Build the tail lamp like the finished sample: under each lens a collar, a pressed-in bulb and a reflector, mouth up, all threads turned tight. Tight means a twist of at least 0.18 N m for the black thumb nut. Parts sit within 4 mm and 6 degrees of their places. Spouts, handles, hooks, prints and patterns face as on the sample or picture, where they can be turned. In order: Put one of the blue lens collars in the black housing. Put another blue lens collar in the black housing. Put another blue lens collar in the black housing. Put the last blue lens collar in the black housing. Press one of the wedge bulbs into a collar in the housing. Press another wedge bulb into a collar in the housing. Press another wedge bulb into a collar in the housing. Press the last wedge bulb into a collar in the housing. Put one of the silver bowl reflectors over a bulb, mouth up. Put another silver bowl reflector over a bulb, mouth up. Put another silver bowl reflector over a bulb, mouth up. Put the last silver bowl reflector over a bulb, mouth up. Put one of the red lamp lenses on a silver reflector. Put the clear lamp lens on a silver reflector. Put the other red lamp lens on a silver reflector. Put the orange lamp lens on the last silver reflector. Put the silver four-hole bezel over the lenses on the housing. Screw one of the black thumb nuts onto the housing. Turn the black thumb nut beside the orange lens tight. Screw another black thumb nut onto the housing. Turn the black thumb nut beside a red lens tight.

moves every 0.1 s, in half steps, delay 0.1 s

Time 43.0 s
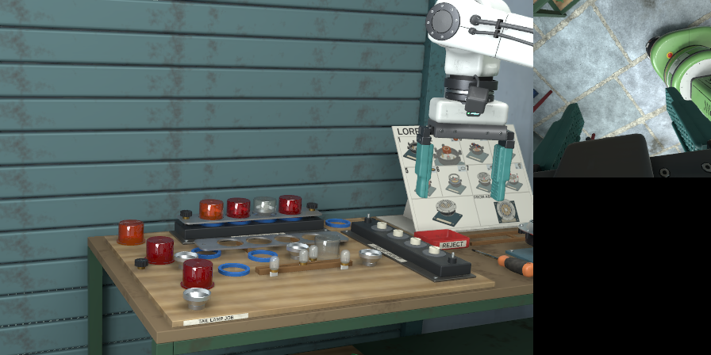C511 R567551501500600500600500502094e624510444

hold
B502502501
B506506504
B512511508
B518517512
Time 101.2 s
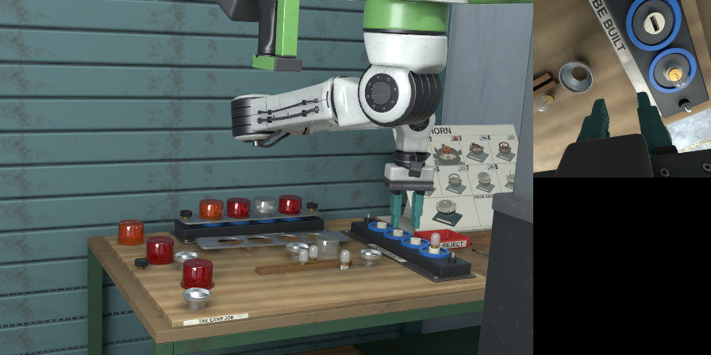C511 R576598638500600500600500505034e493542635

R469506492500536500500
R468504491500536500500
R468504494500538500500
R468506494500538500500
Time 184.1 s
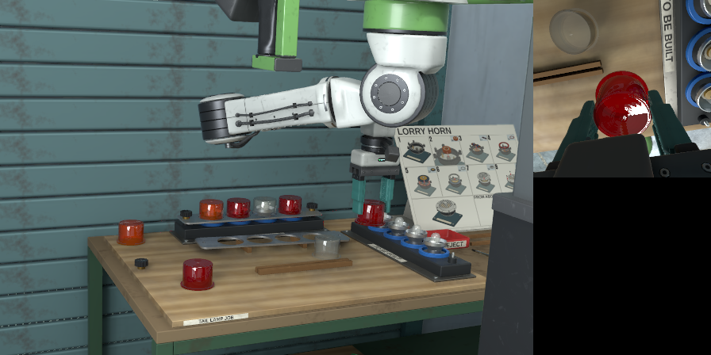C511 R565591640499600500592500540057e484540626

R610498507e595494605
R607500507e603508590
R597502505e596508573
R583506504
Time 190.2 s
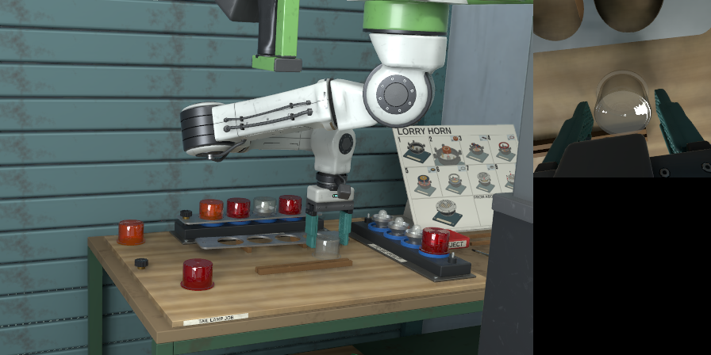C511 R538615652500600500592500540071e473546603

hold
hold
R500500500500500500481
hold
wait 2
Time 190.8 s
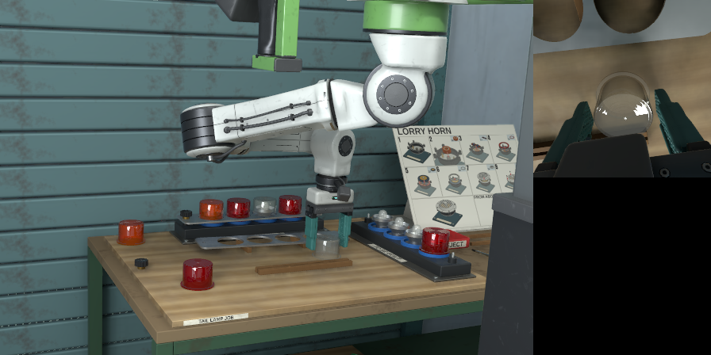C511 R538615652500600500592500540066e473546603

hold
hold
hold
R502498499500500500494
hold
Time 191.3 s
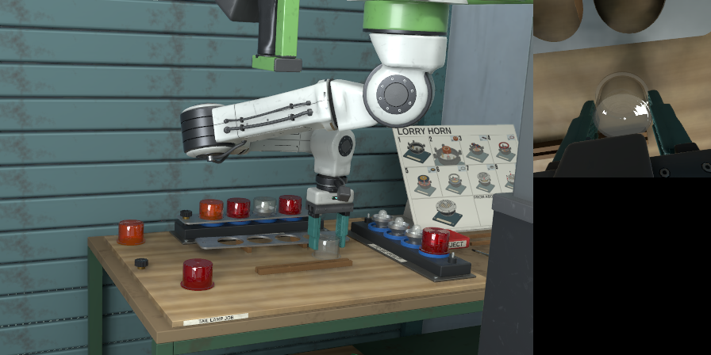C511 R538615652500600500592500540057e473546603

hold
hold
R500488500
R501472502
R504446502e494468508
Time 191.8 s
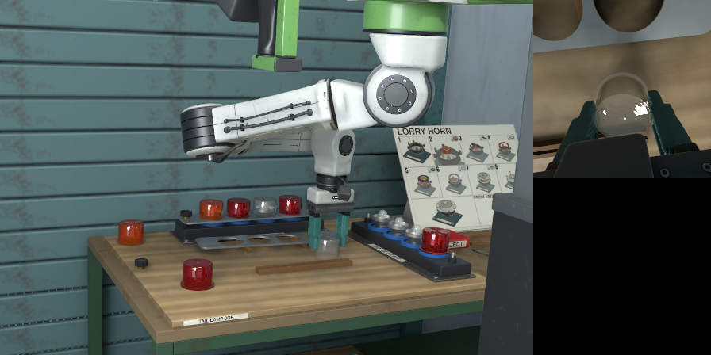C511 R538614652500600500592500540057e473544603

R508424501e495454515
R530412503e503454534
R553418506e519464558
R579440508e536478580
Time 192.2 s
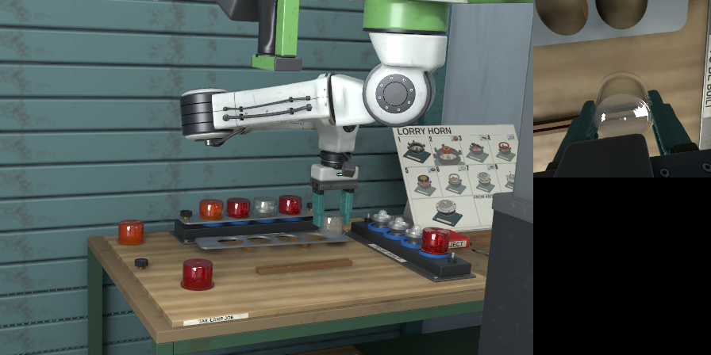C511 R543598653500600500592500540057e474535611

R596466509e554492594
R607484510e567502601
R608490511e575502597
R607494510e582504590
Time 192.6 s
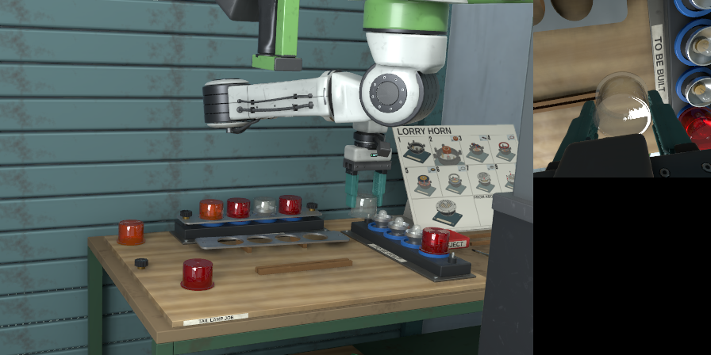C511 R563591655500600500592500540057e488535631

R604494509e581504580
R594502510e581506567
R579508508e569508551
R549518505
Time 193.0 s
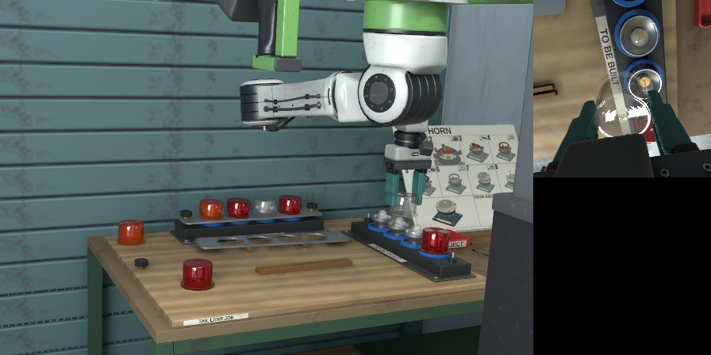C511 R584591657499600500592501540057e505536646

R520522501
R503516500
hold
hold
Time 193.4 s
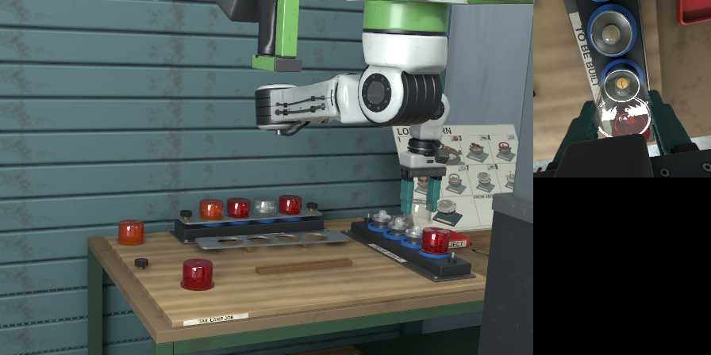C511 R589594657500600500592500540057e507538647

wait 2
R500506500
R498516501
R498526501
R500528500
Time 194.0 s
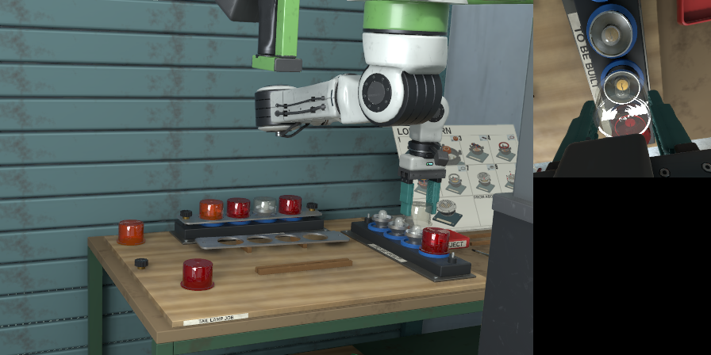C511 R589596658500600500592500540057e507540647

R502522499
R500514500
R500506500
hold
